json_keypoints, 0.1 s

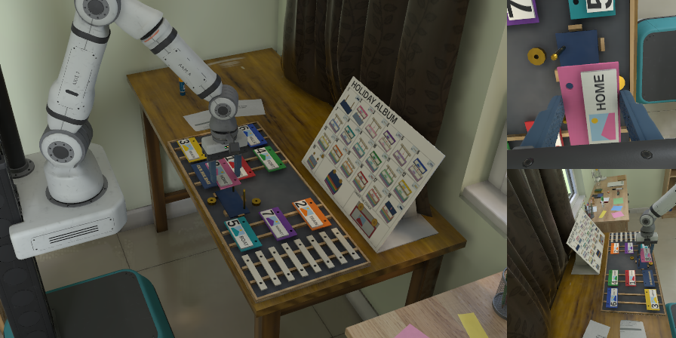R 430 -168 108, 0 0 -100, -100 1 0, 57. Camera -32 -1389 1112, 32 73 -60, 92 -40 1
{"arm": {"points": [429.7, -168.0, 228.0, 468.1, -168.0, 108.0, 391.2, -167.5, 108.0]}}

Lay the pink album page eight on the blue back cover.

{"arm": {"points": [421.7, -190.6, 226.6, 452.6, -191.3, 106.6, 390.3, -190.9, 106.7]}}
